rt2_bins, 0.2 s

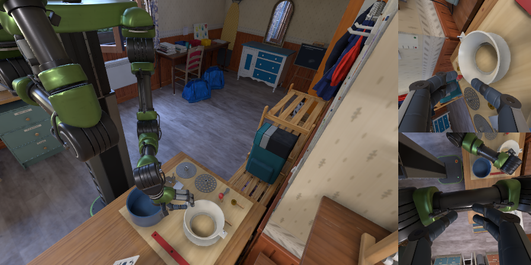R 264 -217 1449, 0 0 -100, 100 0 0, 26, tips 0 -21 145, 12 22 146, -12 22 146. L 609 -15 964, 54 58 -61, -43 -43 -79, 24, tips 0 20 144, 12 -21 146, -12 -21 146. Base. Camera 868 -329 1654, -47 63 -62, 77 64 7

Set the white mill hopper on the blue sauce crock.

0 128 128 128 128 128 128 191 128 128 128 128 128 128 128 128 128 124 110 116 131 124 134 189 128 138 131 128 120 130 128 120 130 128 128 128
